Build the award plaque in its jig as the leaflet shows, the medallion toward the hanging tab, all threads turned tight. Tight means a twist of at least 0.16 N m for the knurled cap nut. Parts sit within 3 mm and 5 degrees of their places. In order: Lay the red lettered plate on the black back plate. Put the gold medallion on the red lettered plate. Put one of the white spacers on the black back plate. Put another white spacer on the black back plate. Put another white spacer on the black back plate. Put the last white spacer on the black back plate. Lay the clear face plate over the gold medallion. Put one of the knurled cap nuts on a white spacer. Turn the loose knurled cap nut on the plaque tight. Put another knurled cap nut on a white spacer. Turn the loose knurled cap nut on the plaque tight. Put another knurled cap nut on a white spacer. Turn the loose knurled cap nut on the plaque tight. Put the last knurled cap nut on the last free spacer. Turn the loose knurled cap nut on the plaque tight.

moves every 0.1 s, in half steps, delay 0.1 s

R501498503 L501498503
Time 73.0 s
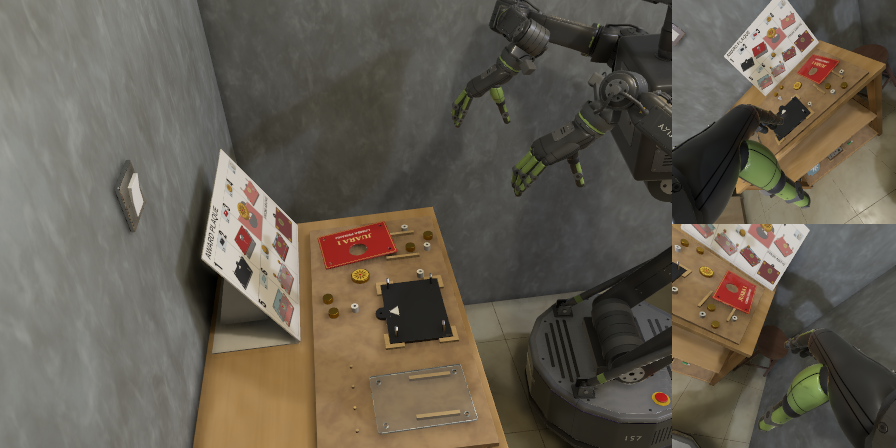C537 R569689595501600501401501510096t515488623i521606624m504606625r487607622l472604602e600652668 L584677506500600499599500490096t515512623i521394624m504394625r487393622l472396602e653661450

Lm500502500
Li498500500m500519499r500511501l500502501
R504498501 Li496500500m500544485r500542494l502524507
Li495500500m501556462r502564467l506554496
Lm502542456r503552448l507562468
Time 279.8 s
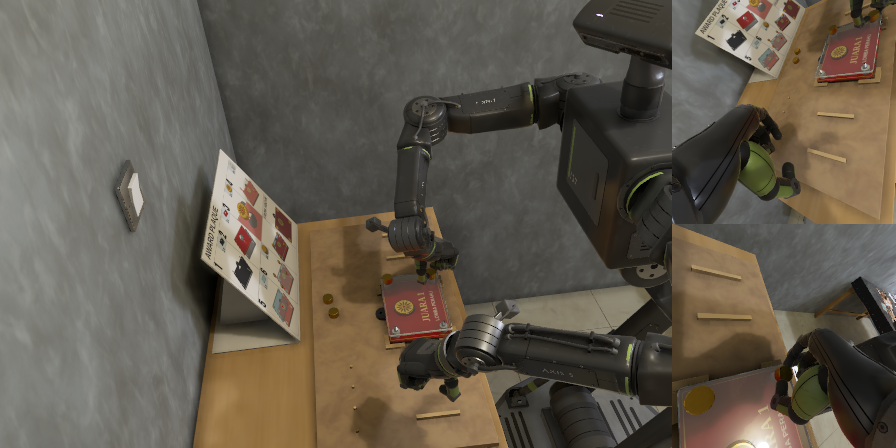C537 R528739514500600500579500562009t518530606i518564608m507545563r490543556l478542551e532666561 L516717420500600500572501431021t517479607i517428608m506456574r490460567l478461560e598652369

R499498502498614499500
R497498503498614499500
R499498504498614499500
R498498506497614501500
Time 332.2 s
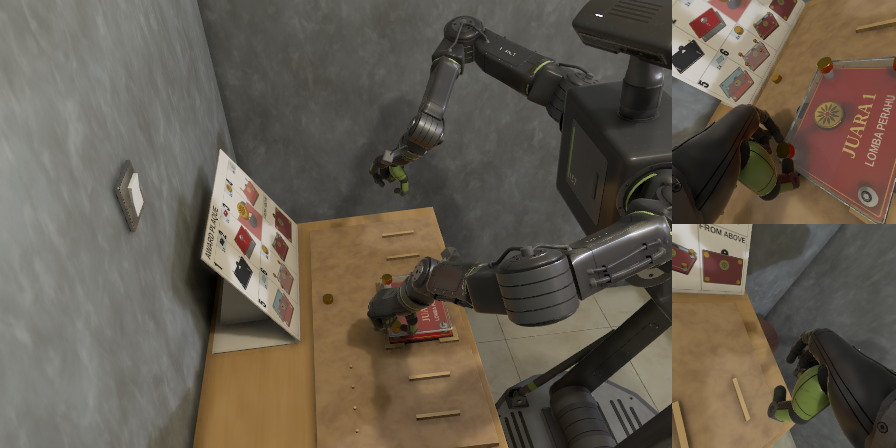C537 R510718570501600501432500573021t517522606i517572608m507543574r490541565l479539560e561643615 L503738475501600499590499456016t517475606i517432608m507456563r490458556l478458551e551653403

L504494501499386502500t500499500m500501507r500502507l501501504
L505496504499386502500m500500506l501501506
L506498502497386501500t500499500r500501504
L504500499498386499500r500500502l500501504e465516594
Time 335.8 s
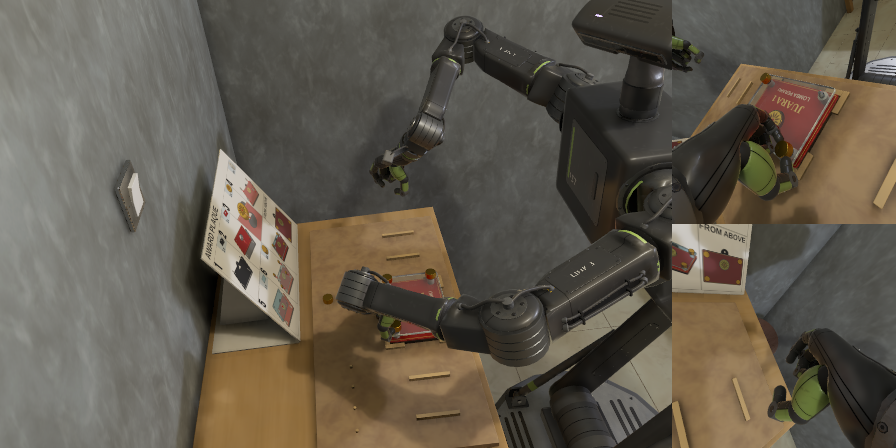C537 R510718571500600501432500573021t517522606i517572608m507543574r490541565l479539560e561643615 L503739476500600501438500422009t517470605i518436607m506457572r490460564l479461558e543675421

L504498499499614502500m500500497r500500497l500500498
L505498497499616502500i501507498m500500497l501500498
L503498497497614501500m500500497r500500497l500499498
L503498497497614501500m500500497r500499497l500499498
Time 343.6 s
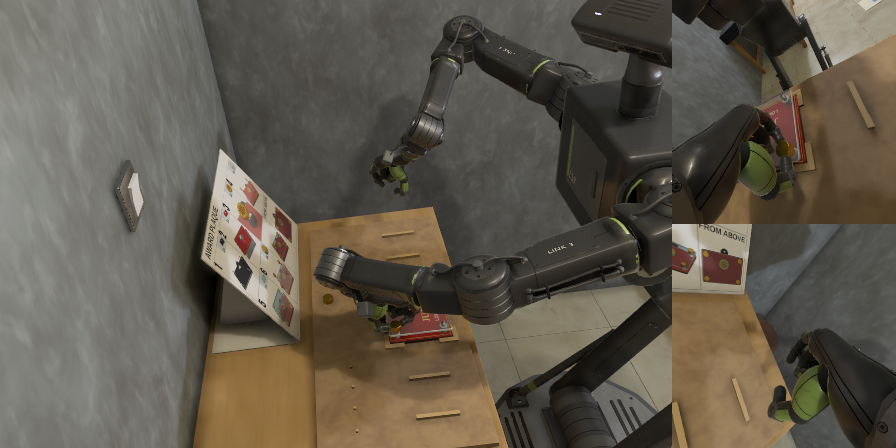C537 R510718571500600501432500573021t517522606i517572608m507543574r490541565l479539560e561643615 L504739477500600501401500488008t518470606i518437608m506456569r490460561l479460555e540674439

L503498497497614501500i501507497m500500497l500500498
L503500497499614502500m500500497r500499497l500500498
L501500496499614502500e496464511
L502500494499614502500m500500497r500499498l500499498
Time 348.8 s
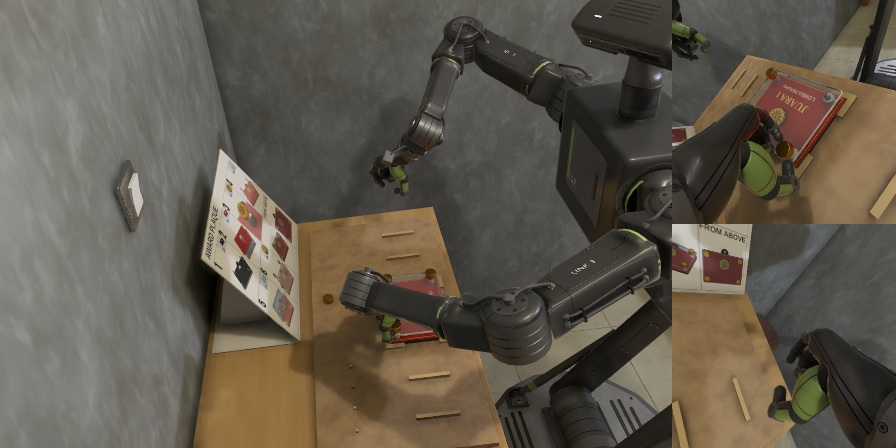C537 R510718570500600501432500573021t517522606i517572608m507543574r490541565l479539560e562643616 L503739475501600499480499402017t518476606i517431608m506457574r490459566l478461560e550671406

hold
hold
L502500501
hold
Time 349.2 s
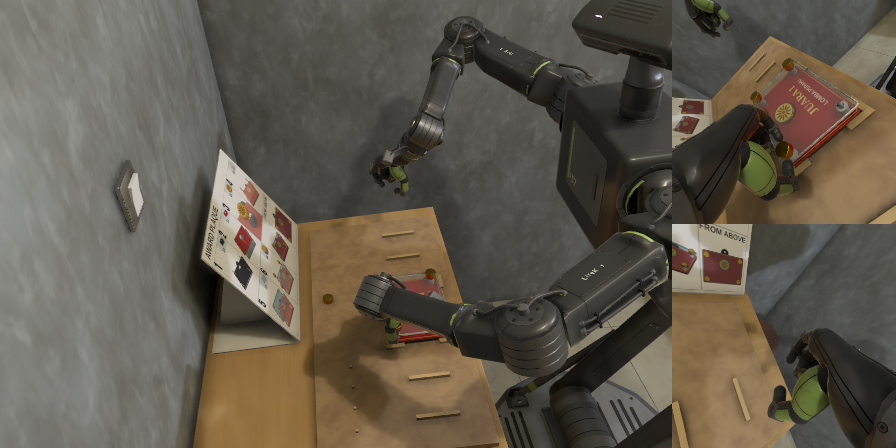C537 R510718571501600501432500573021t517522606i517572608m507543574r490541565l479539560e561643615 L503739476500600501488501401017t518476606i517431608m506457574r490459566l478461560e551671404

Lt500497500i500503500
Lt500495500i501505500
Li501505500
L503498499498502499500t500497500i501505500
L503498499498504499500t500498500i500500499
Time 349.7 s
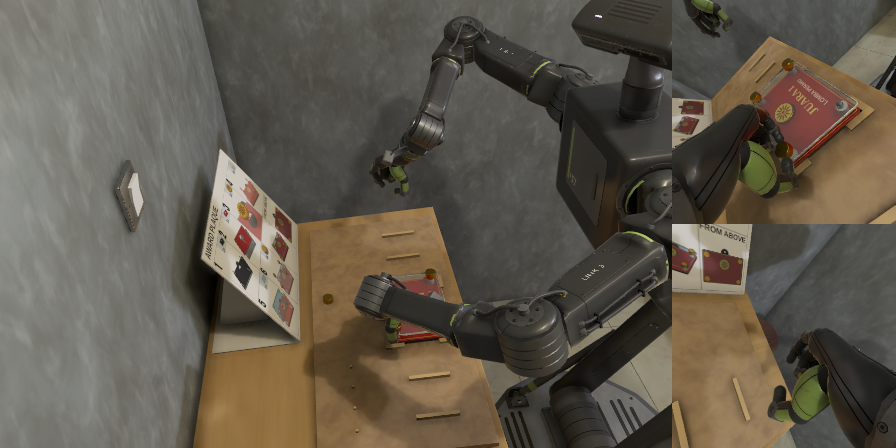C537 R510718571500600501432500573021t517522606i517572608m507543574r490541565l479539560e561643615 L503739475500600501487501401010t518471607i518435608m506457574r490459566l478461560e551671404

L503498499499520502500t500502500i500501500
L503498499499542502500t500500499i500503499m500500499r500500499l501500499
L502500501500568500500t500498498i501506498m500500497r500500497l501500497
L502500501500592500500t500496498i501507497
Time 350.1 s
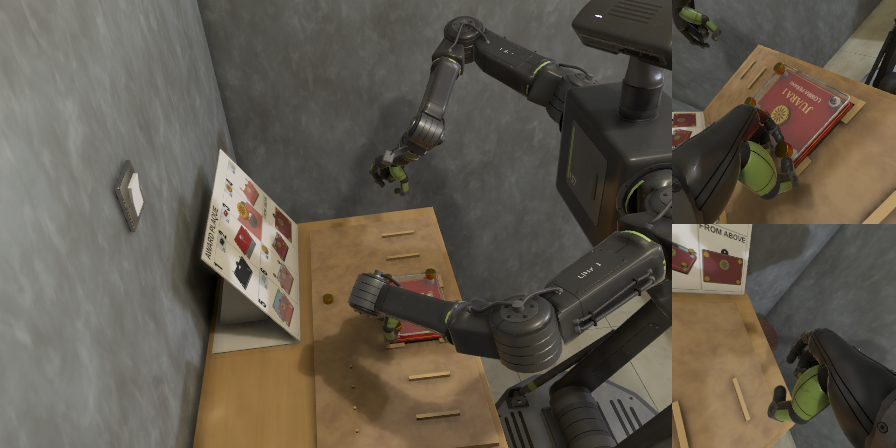C537 R510718571500600501432500573021t517522606i517572608m507543574r490541565l479539560e561643615 L503739476500600500465499406010t518472606i518436608m506457574r490459566l479461559e547673411

L502498501500604500500m500500497r500500497
L502498501500608500500t500495499i501507497m500500497r500500497l500500498
L503498499500608500500m500500497l500500498
L503498499499608502500m500500497r499500497l500500498
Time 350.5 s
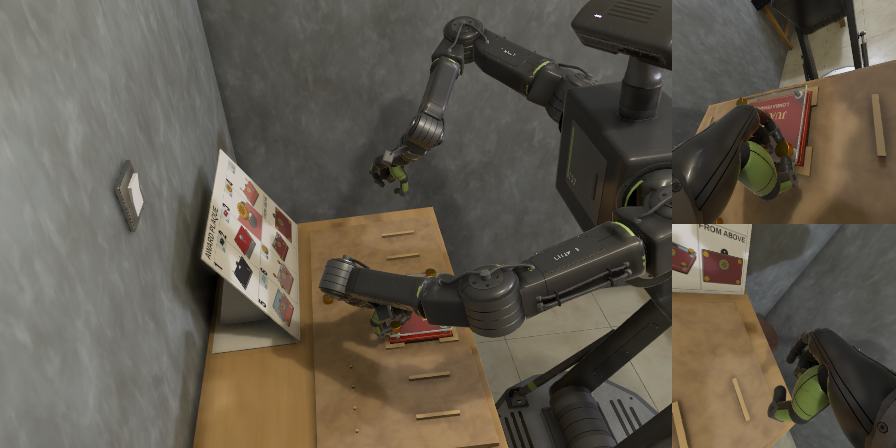C537 R510718571501600501432500573021t517522606i517572608m507543574r490541565l479539560e561643615 L504739476500600501409500458008t518470606i518437608m506456570r491460562l479460556e540673434

L503498499499608502500m500500497r499500497l501499498
L503498497499608502500m500500497l500499498
L503498497497608501500m500500497r500499497l500499498
L503498497497608501500
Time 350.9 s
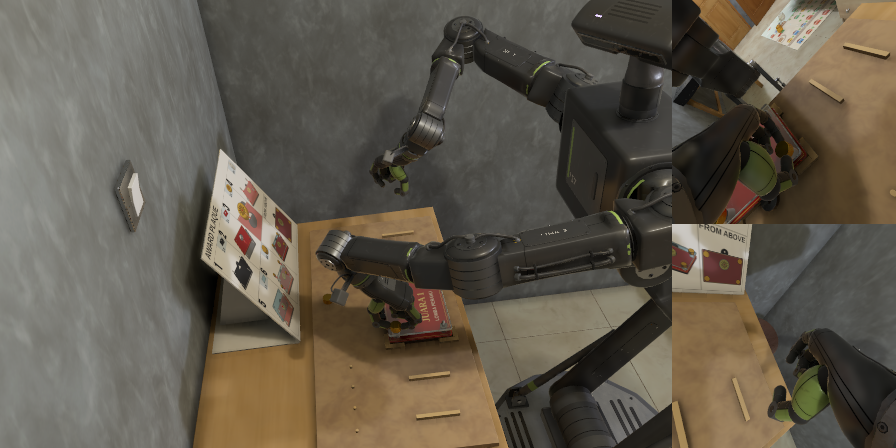C537 R510718571500600501432500573021t517522606i517572608m507543574r490541565l479539560e561643615 L504739476500600501407500537008t518470606i518437608m506456566r490460559l479460553e539670446

L503498497499610502500m500499498l500499498
L501498496499610502500
L501500496500608500500i501508497m500499498r500499499
L501500496500606500500
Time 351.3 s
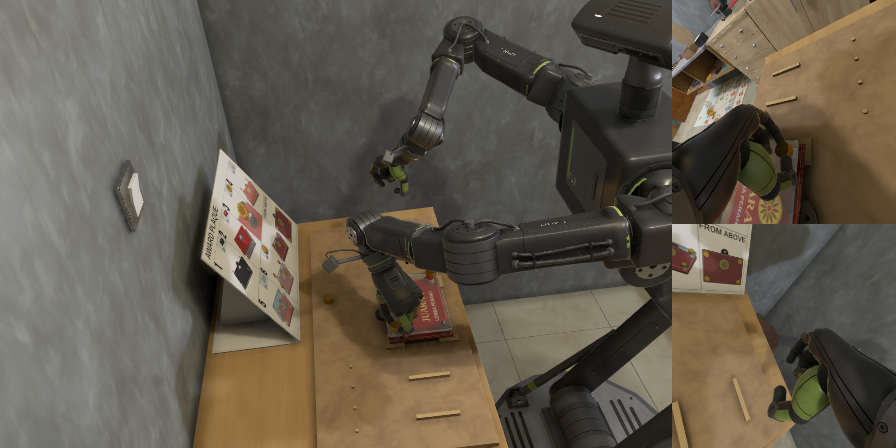C537 R510718571500600501432500573021t517522606i517572608m507543574r490541565l479539560e561643615 L505739476500600500464500593008t518470606i518437608m506456564r490459557l478459551e538663444

L501500496502608501500
L500498494502608501500
L502500494500606500500e509470440
L499500496500604500500e513480433
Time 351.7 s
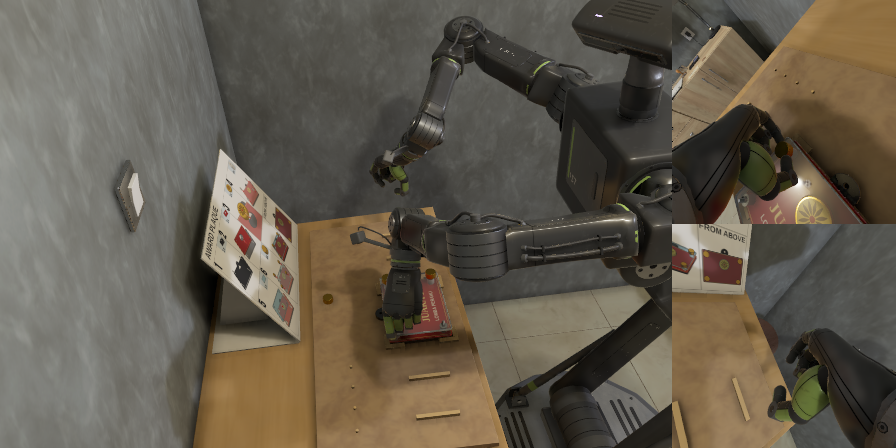C537 R510718571500600500432500573021t517522606i517572608m507543574r490541565l479539560e561643615 L504739475500600500544500590009t518470606i518437608m506455562r490458556l478458551e539655433

L499498496500606500500
L499498496502606501500
L499500497503606499500
L501500498501604498500
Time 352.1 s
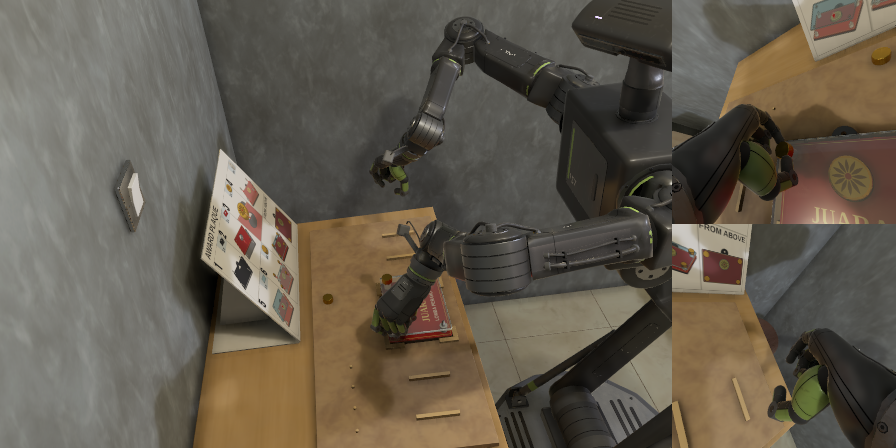C537 R510718571500600501432500573021t517522606i517572608m507543574r490541565l479539560e562644615 L504739475500600500595500531009t518470606i518437608m506455562r490458556l478458551e544650417

L501498498502576501500e527494443
L503498499502532501500
Li501506497r500499499
Lt499496498i501506498
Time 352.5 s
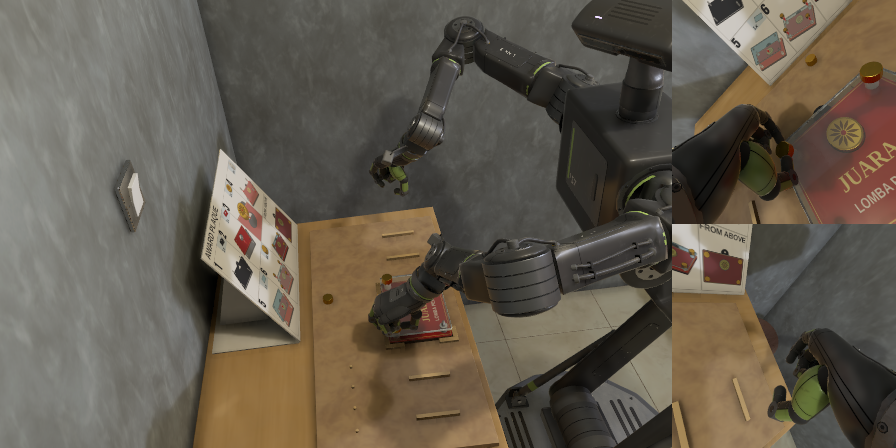C537 R510718570501600501432500573021t517522606i517572608m507543574r490541565l479539560e562644615 L504739475500600499599500487009t518470606i518437608m506455562r490458556l478458551e548649409

Lt499498499i501504499r500499500
Lt500499499i501502499
L501500498502496501500t500501500i500500499r500501500
L503498499500480500500t500503500i499498499r500501500
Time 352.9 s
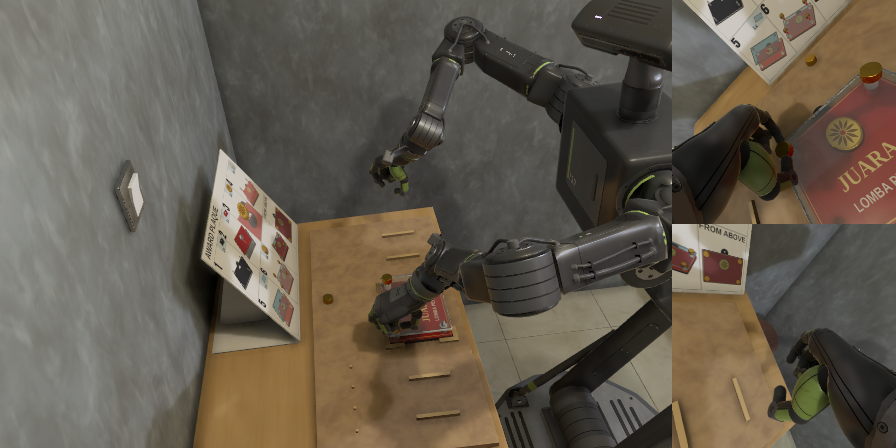C537 R510718571500600501432500573021t517522606i517572608m507543574r490541565l479539560e562644615 L504739475500600500599500488009t518470606i518436608m506455562r490457556l478458551e548649409

L503494499500458500500t500505501i499496500
L503494499500436500500t499506501i499494500m500501504r500501502l500501501
L503494499500420500500t499503500m500502507r500501506l501502505
L504496501498414499500i500498499m500502508r500501505l500501504
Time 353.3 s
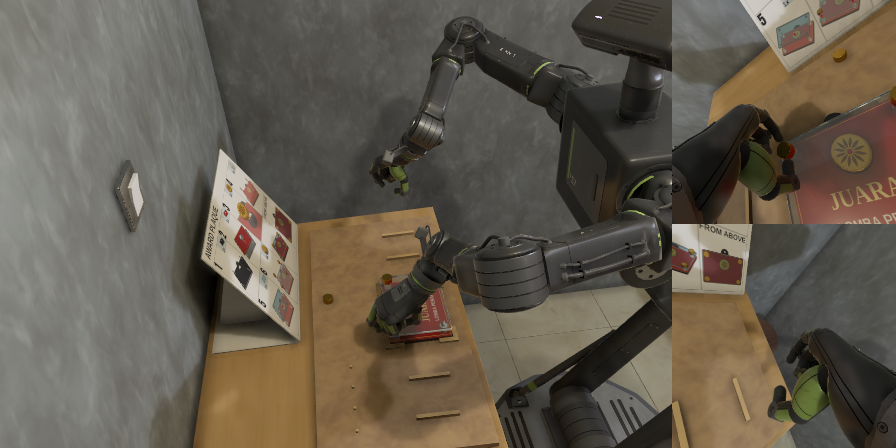C537 R510718571500600501432500573021t517522606i517572608m507543574r490541565l479539560e562644615 L504738475500600501595499532018t517476607i517430608m506456566r490459558l478460553e544652417

L504496501497412501500m500500506l500501503
L504500501497410501500i500501500m500499505r500500502l500500502
L502502501500410500500
L502502501500412500500r500500502
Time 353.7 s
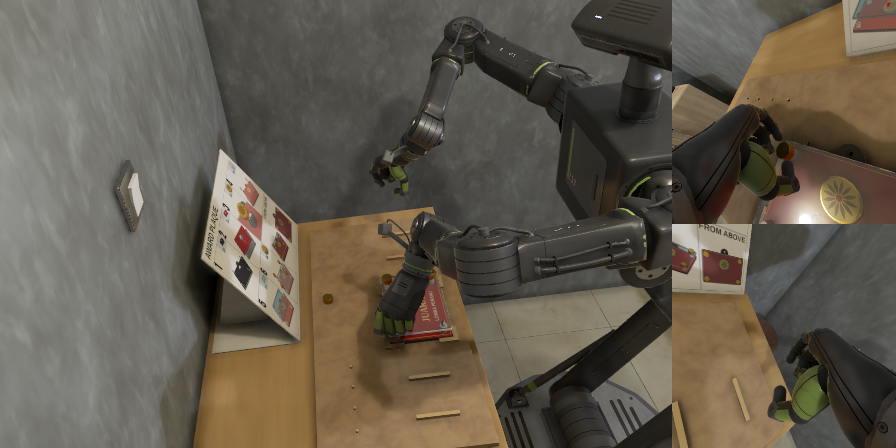C537 R510718571500600501432500573021t517522606i517572608m507543574r490541565l479539560e562644615 L504738476500600501554500584017t517476607i517431608m506456573r490459562l478460556e539659430

L503502499498414499500m500500501r500500502l500500502
L504502499498438499500
L503500499500474500500r500500502
Ll501500501
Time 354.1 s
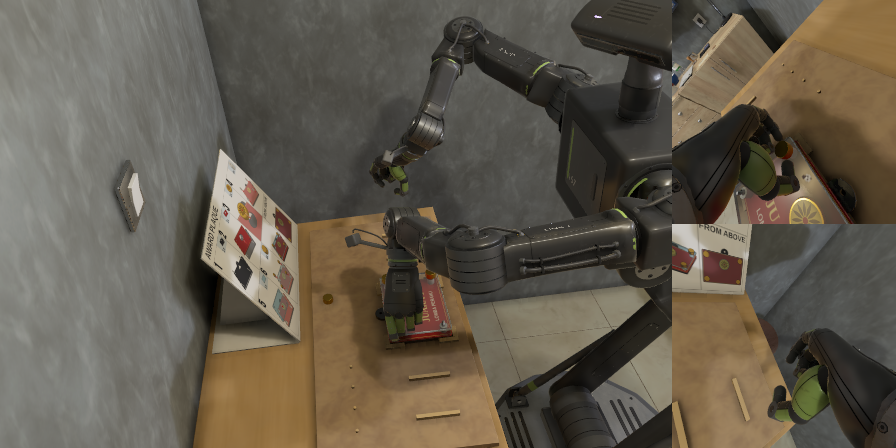C537 R510718571501600501432500573021t517522606i517572608m507543574r490541565l479539560e561643615 L505739476500600500512500599017t517476607i517431608m506457574r490459564l478460558e538664438

Lr500500502l501501501
L503498499t500498500i500503500
Lt501495500i501505500
L500498500500502500500i501505500
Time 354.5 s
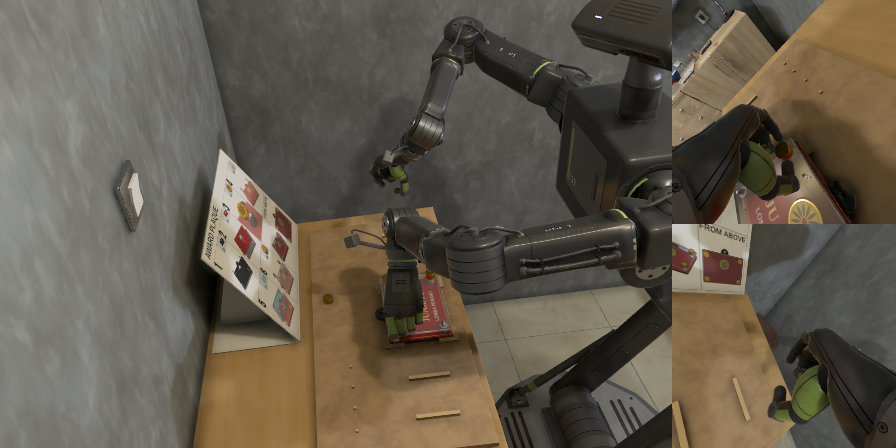C537 R510718571500600501432500573021t517522606i517572608m507543574r490541565l479539560e561643615 L505739476500600500512500599014t517474607i517433608m506457574r491459566l479461559e538664438

L501496498500504500500t500496500i501505500
L503496499500506500500i500502500
L503498497502520501500t499502499
L501498496502540501500t500501499i500503498m500500499r500500499
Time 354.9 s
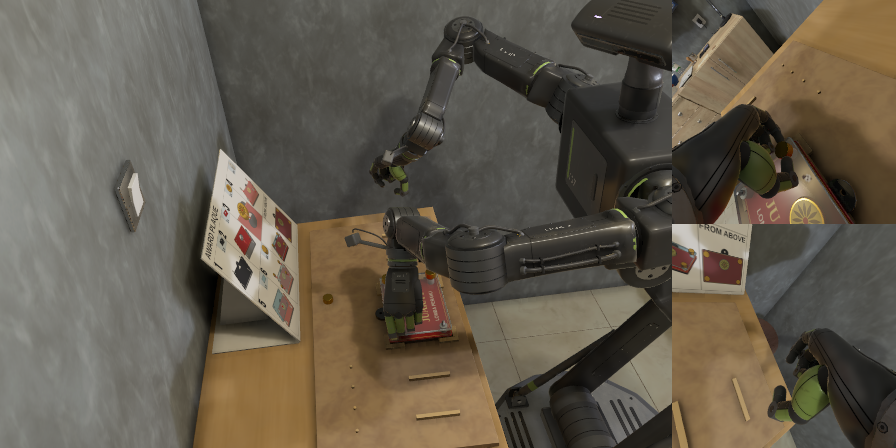C537 R510718571501600501432500573021t517522606i517572608m507543574r490541565l479539560e562643615 L505739476500600500520500598010t517471607i518436609m506457574r491459566l479461559e539663436

L501498496500556500500t500498498i501506497m500500497r500500497l500500498
L503498499500562500500t500495498i501506497l501500497
L503498499500546500500m500500497r499500497
Lt500495499i501507498m500500497r499500497l501499497
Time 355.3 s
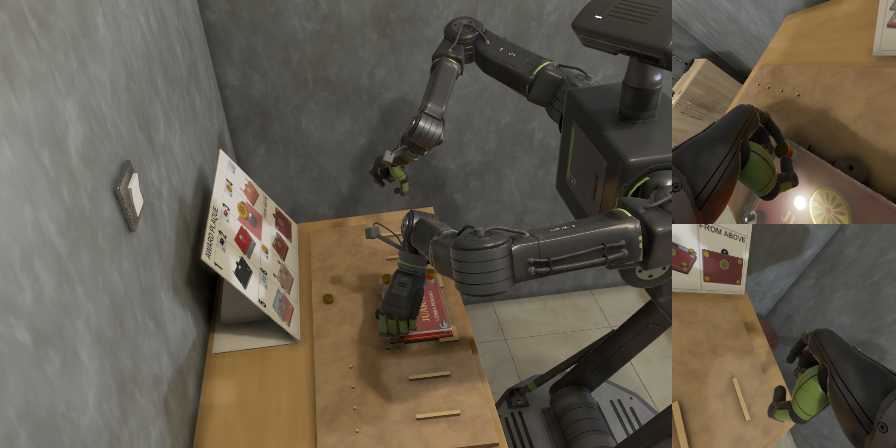C537 R510718571500600501432500573021t517522606i517572608m507543574r490541565l479539560e562644615 L504739475500600500556500583009t518471606i518437607m506456571r490459563l479461557e539659430

Lm500500497
Lm500500497r500500497l500500498
L503498499t500495498i501508497m500500497r500499497l500500498
Lt501489495i503513493m500500497
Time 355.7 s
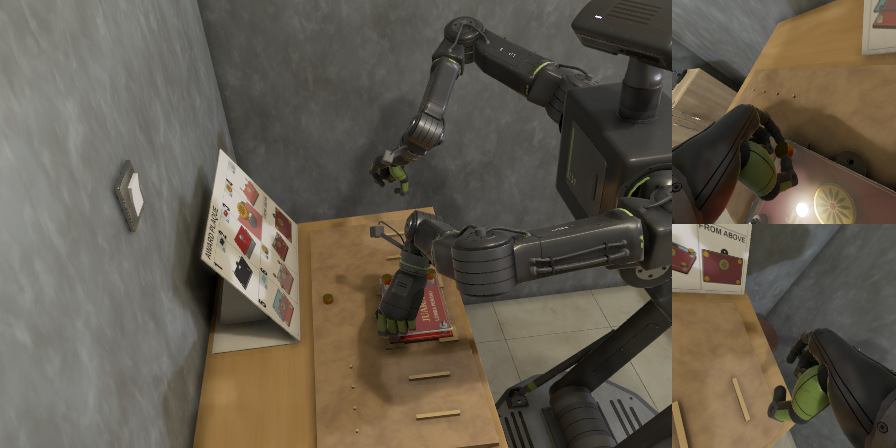C537 R510718571500600500432500573021t517522606i517572608m507543574r490541565l479539560e562644615 L504739475500600500557500582008t518470606i518437608m506456567r490459560l479461554e540659430

Lt502482491i504519489r500499498l500499498
L503498499500512500500t502482490i504520488m500499498r500499498
L501498498502526501500t502480490i504521488m500499498r500499498
L501498498502532501500l500499499
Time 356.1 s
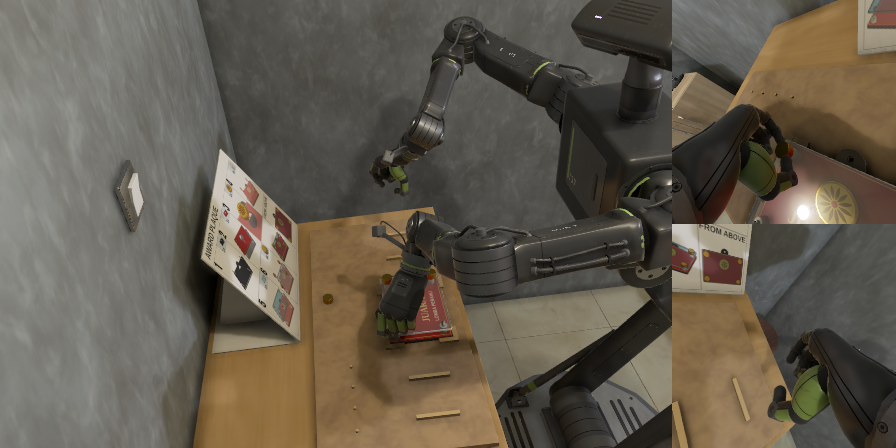C537 R510718571501600501432500573021t517522606i517572608m507543574r490541565l479539560e562644615 L504739475500600500564500576008t517470607i518438608m506456564r490458557l479460552e540658428

L503498499499534502500r500499498
L503500497500534500500m500499499l500499499
L503500497500534500500
L503500497500534500500
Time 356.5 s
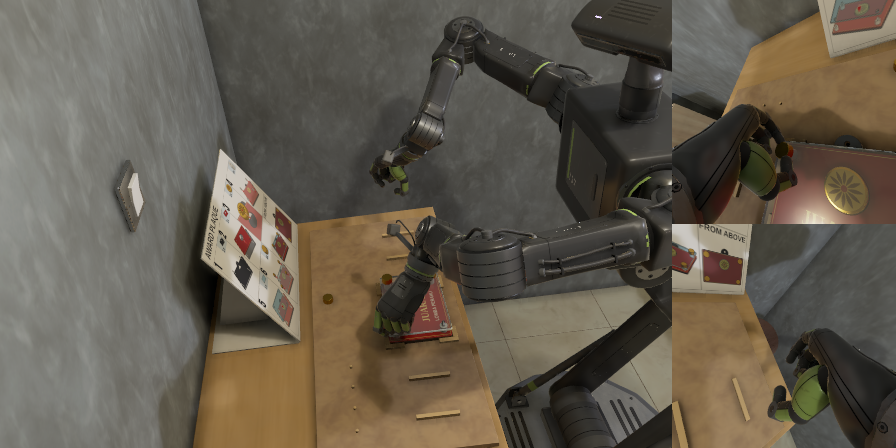C537 R510718571500600501432500573021t517522606i517572608m507543574r490541565l479539560e562644615 L504739475500600500582500557009t517470607i518438609m506455563r490457556l478459551e541655423

L503500497500534500500
L503500497500534500500
L501500496500534500500
L501500496502534501500
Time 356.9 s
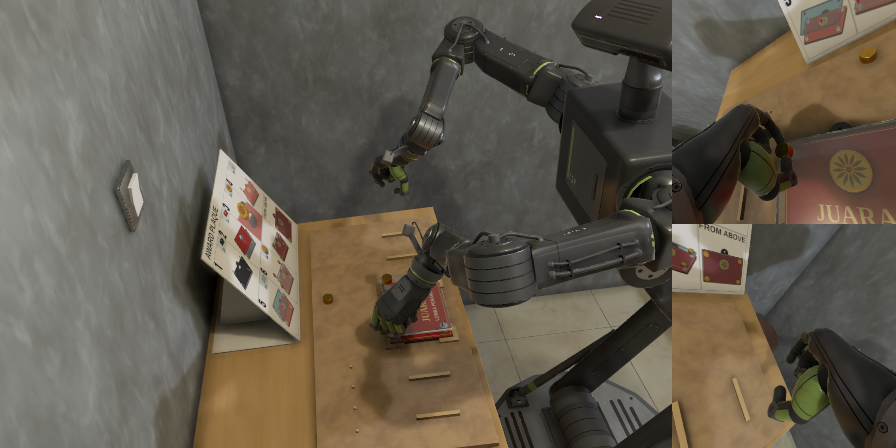C537 R510718571500600501432500573021t517522606i517572608m507543574r490541565l479539560e562644615 L504739475500600500594500534009t517470607i518438609m506454563r490457556l478459551e543653418

L501500498502534501500
L501500498500534500500
L501498498500534500500
L501498496500528500500
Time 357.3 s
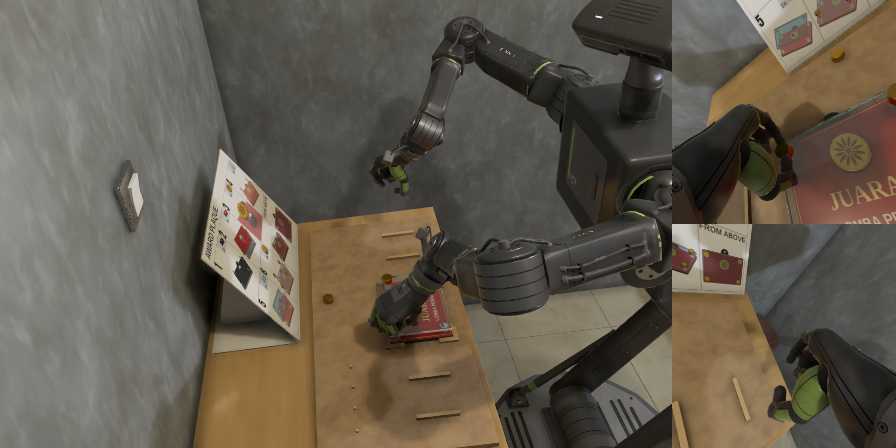C537 R510718571500600501432500573021t517522606i517572608m507543574r490541565l479539560e562644615 L504739475500600500600500509009t517470607i518438609m506454563r490457556l478459551e546652412

L503500497500518500500e505492491
L503500499500512500500
L503500499500510500500
L503500499502512501500
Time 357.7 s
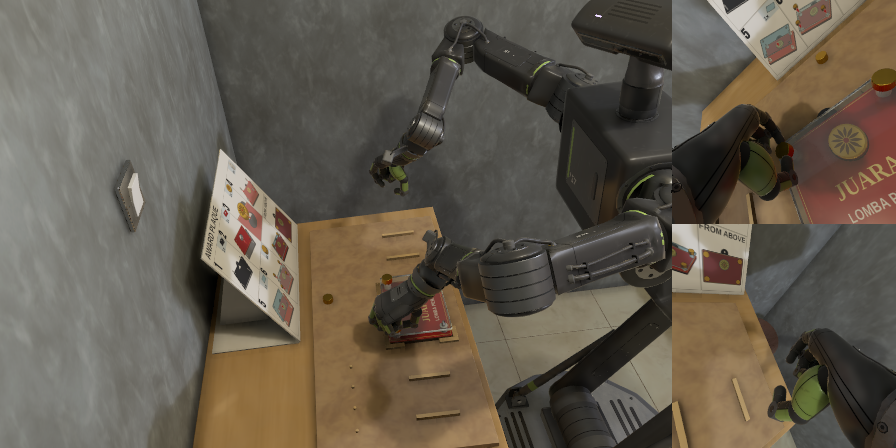C537 R510718571501600501432500573021t517522606i517572608m507543574r490541565l479539560e561643615 L504739475500600500600500497009t518470607i518438609m506454563r490457556l478459551e547650411

L503500499502512501500
L503498499500508500500
hold
hold
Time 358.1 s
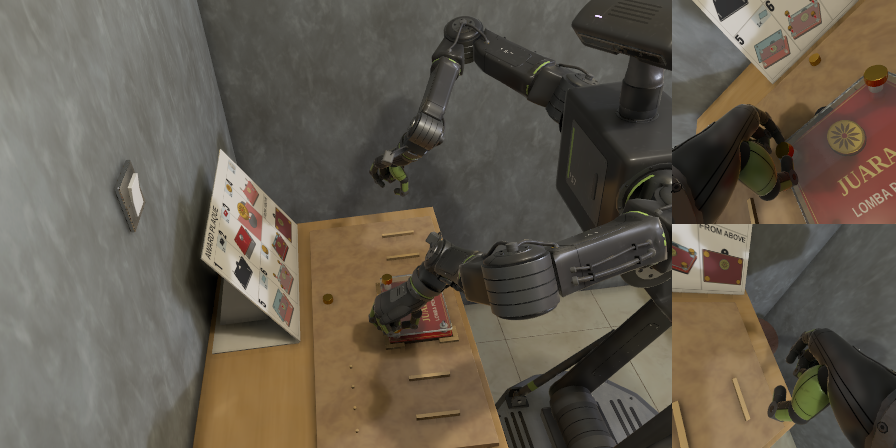C537 R510718571501600501432500573021t517522606i517572608m507543574r490541565l479539560e561643615 L504739475500600500600500491009t518470607i518438609m506454563r490457556l478459551e548650410

L503500499500504500500
L501500498500516500500
L501500498500526500500e509508480
L501498498502530501500e512514475
